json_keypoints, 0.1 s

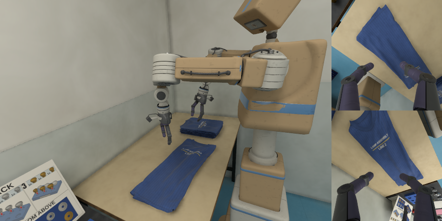R 375 -71 313, 27 16 -95, -73 68 -9, 60, tips 0 -39 146, 0 38 146. L 434 197 289, 3 -6 -100, 73 -68 6, 60, tips 0 39 146, 0 -38 147. Base. Camera 32 858 692, 48 -82 -31, -87 -48 -9
{"right": {"points": [343.3, -90.1, 427.2, 404.6, -98.7, 316.8, 346.4, -44.0, 309.5], "thumb": [0.0, -38.9, 145.8], "index": [0.0, 37.8, 146.5]}, "left": {"points": [430.4, 204.9, 408.8, 463.0, 170.1, 291.6, 404.2, 224.8, 286.6], "thumb": [0.0, 38.8, 145.9], "index": [0.0, -38.3, 146.8]}, "base": [0.0, 0.0, 0.000]}

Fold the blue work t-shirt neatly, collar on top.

{"right": {"points": [341.3, -63.9, 433.6, 403.7, -72.6, 323.8, 349.9, -13.0, 318.0], "thumb": [0.0, -39.6, 145.4], "index": [0.0, 38.1, 146.5]}, "left": {"points": [441.4, 185.6, 421.3, 468.6, 148.8, 303.4, 414.6, 208.4, 299.7], "thumb": [0.0, 39.3, 145.8], "index": [0.0, -38.5, 146.8]}}
